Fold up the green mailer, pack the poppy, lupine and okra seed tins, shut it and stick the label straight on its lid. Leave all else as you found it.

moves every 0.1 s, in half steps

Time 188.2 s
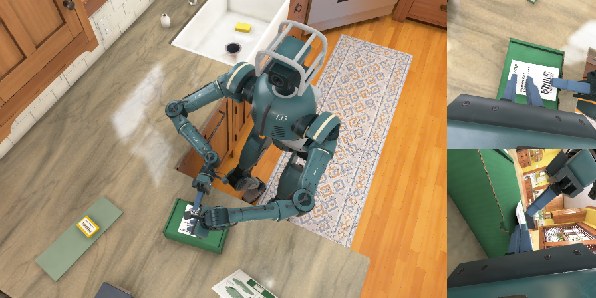C557 R464829390470517406495402484000e438819505 L460828372447583516529500596020e560797383

L502534501
L501532498
L500520500
R500498500500500500514
R500492500
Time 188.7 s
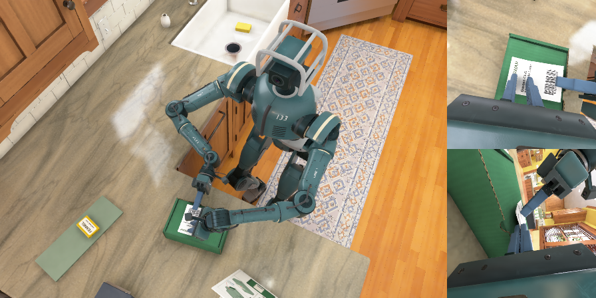C557 R464828390470517406495402483005e438819505 L460831372445582516529500596020e561800383

R500488500
R502492510
R506496521
R511496533
R511496539 L498512499
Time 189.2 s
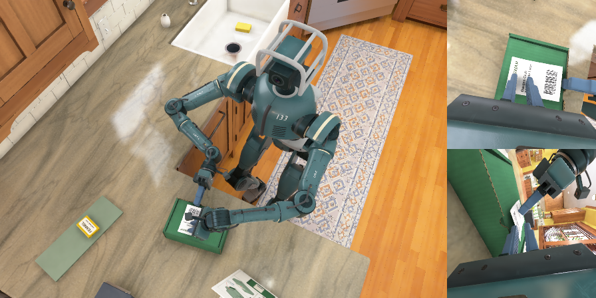C557 R466826396470517406495401484014e437818507 L460831372445582516529501596019e561800382

R513490546 L498496499
R510480546501500498540e488482526 L502476504
R490470539507500498540 L509462526e511478494
R468460531513500498540 L518466550
R454454529518502494500 L520488560
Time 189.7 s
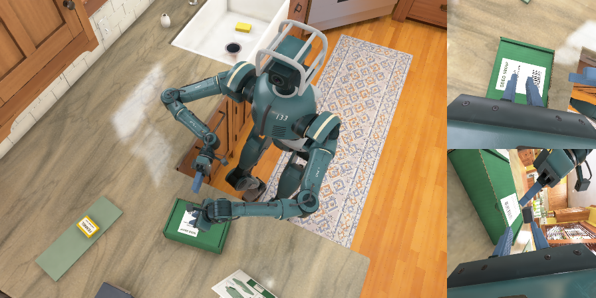C557 R463819407470524408493403477043e433811516 L463825379446583516529500596020e563797381

R447454531519500493500 L517510554
R444450531519500493500 L511522533
R447452531518500494500 L502528513
R459460526515500495500 L500532500
R470472519512500495500 L500530500
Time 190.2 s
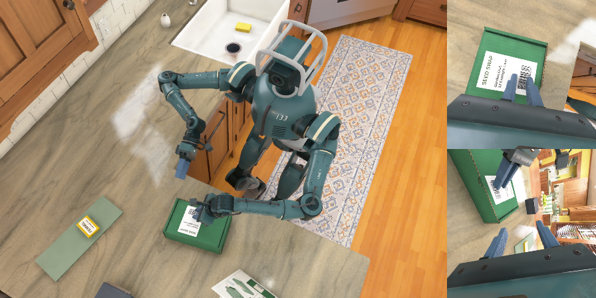C557 R449807414472540413488409461060e431796528 L464832385446583516529500596019e567801380

R484486510 L500518500
R495496503
hold
hold
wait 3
R498504496
